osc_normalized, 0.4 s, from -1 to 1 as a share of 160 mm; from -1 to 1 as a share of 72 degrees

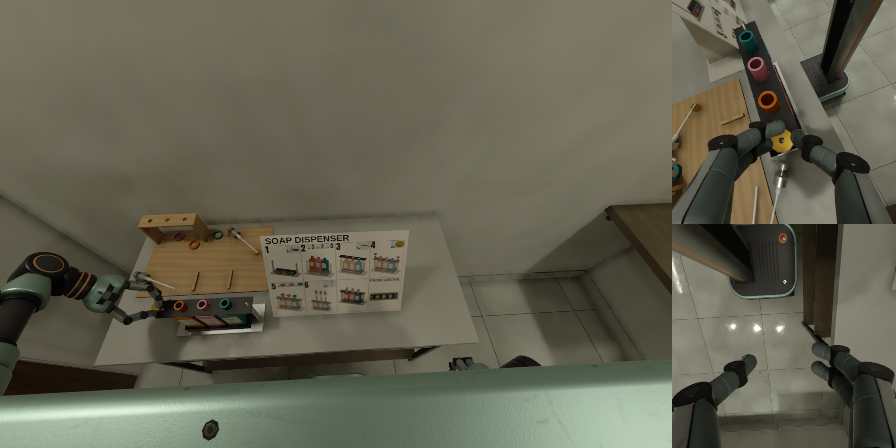R 129 -302 958, 0 0 -100, 100 0 0, 59, tips 0 -39 145, 12 38 146, -12 38 146. L 355 474 982, -7 -57 -82, -91 37 -18, 11, tips 0 16 145, 12 -7 144, -12 -19 147. Base. Camera 122 -2 1685, 56 -3 -83, -5 -100 0

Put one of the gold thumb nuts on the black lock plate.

[0.000, 0.000, 0.000, 0.000, 0.000, 0.000, 0.05, 0.000, 0.000, 0.000, 0.000, 0.000, 0.000, 0.000, 0.000, 0.000, 0.004, 0.000, -0.059, 0.000, 0.000, 0.000, 0.99, 0.000, 0.000, 0.000, 0.000, 0.000, 0.000, 0.000, 0.000, 0.000, 0.000, 0.000, 0.000]
